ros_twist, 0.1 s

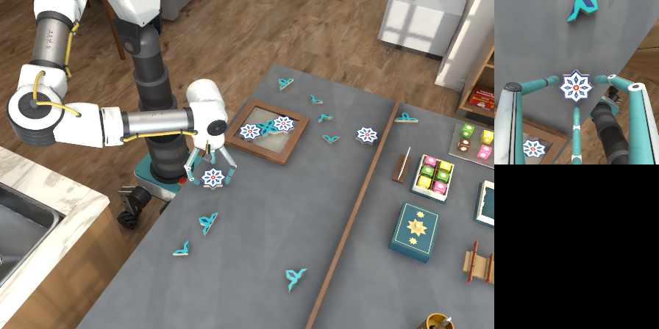R 397 -260 23, 0 0 -100, -100 1 0, 84, tips 0 -48 200, 42 24 199, -42 25 200. Base. Camera 824 -864 967, -29 56 -78, 89 46 0

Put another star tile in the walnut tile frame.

twist: {linear: {x: 0.003, y: -0.001, z: -0.007}, angular: {x: 0.00, y: 0.00, z: 0.00}}
gripper: {position: 0.075}
thumb: {thumb_x: 0.000, thumb_y: 0.015, thumb_z: 0.000}
index: {index_x: -0.007, index_y: -0.010, index_z: 0.000}
middle: {middle_x: 0.011, middle_y: -0.011, middle_z: 0.000}
cmd_vel: {linear: {x: 0.000, y: 0.000}, angular: {z: 0.00}}
